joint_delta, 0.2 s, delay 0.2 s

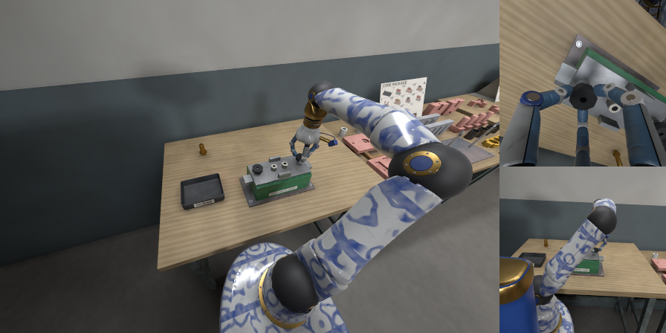R joints -93 -39 -95 93 -39 84 -89, 434 -230 145, 1 1 -100, 0 100 1, 37, tips 0 -26 147, 23 13 146, -23 13 146. Torso joints 428. Base. Head -18 46. Camera 17 126 604, 66 -21 -72, -31 -95 0

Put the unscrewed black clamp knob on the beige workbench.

R529528523481529530476485t500508497i491495496m509495496 B500500500
